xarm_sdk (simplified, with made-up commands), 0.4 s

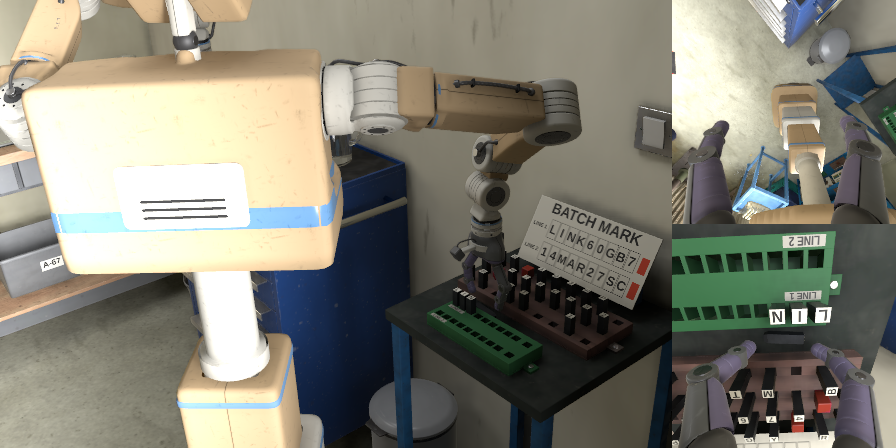R 245 -470 49, 1 1 -100, 82 58 1, 65, tips 0 -41 146, 0 40 147. L 398 98 388, 0 0 -100, 0 -100 0, 126, tips 0 75 146, 0 -74 147. Base. Camera -1059 -342 859, 89 11 -44, 9 -99 -8
right.set_servo_cartesian([245.2, -470.3, 49.1, 179.5, 0.0, 125.2])
right.set_gripper_position(438)
right.move_thumb(0.0, -41.4, 146.3)
right.move_index(0.0, 40.2, 146.7)
left.set_servo_cartesian([397.6, 98.5, 388.1, -179.9, 0.1, 0.0])
left.set_gripper_position(850)
left.move_thumb(0.0, 74.6, 146.0)
left.move_index(0.0, -74.1, 146.5)
base.move(0.0, 0.0, 0.0)

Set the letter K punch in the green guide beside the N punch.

right.set_servo_cartesian([245.3, -470.5, 22.0, 179.5, 0.0, 125.2])
right.set_gripper_position(440)
right.move_thumb(0.0, -41.5, 146.2)
right.move_index(0.0, 40.5, 146.8)
base.move(-0.1, 0.2, 0.0)
